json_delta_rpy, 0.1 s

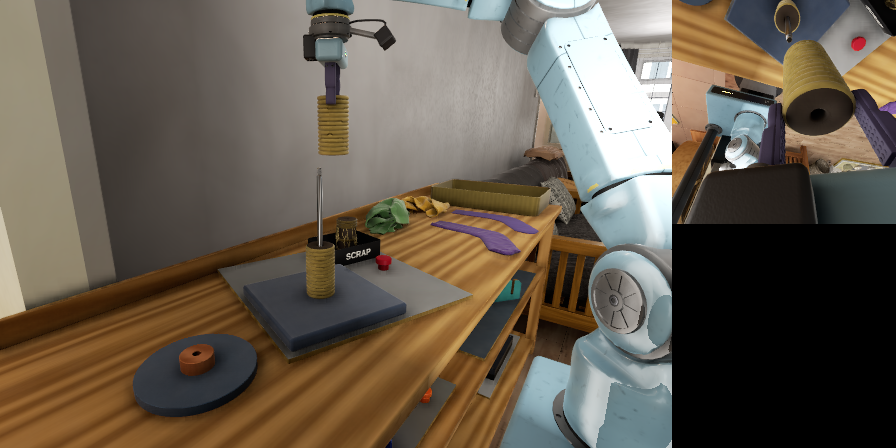R 531 -31 405, -1 0 -100, 51 -86 0, 55. Camera 127 489 361, 58 -77 -26, -80 -60 0

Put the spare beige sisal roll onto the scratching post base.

{"arm": {"position": {"x": 4.9, "y": 8.3, "z": -2.7}, "grip": 0.63}}
